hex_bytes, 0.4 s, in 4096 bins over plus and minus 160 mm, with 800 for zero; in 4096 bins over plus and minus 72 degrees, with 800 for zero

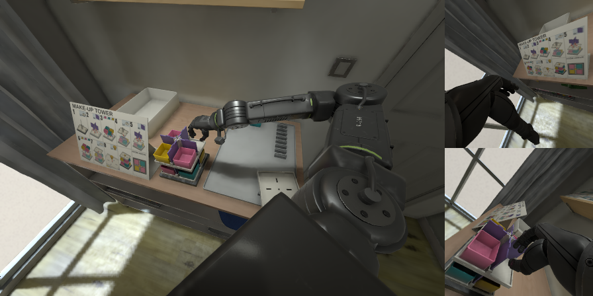R -95 402 405, -26 95 14, -88 -30 38, 20, tips 13 23 104, 19 56 105, 5 56 105, -9 34 55, -19 34 48. L -485 277 115, 0 100 0, 61 0 -79, 81, tips 13 10 103, 18 -89 104, 3 -90 105, -11 -90 102, -24 -88 86. Base. Head -38 49. Camera 645, 0 75 66, 100 0 0

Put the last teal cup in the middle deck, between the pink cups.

3977A37E481D78C9C1BD580080080080080080080080080080080080080B80080D8048027FE800800800000800800800800800800800800800800800800800800800800800800800800
